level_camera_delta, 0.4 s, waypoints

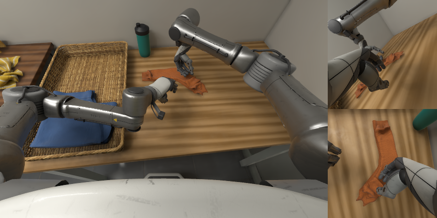R 125 516 534, 50 75 -44, -56 66 50, 25, tips 15 30 134, 25 71 135, 6 71 135, -12 71 132. L 26 511 389, 22 93 31, -53 38 -76, 38, tips 14 -23 134, 25 -77 135, 7 -78 135, -11 -78 132. Base. Head 0 58. Camera 1361, 0 85 52, 100 0 0

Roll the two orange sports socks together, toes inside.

R513487489523500526501t500500500i500500500m500500500r500499500 L500500500500500500501t500500500i500500500m500501500r500500500 B500500500
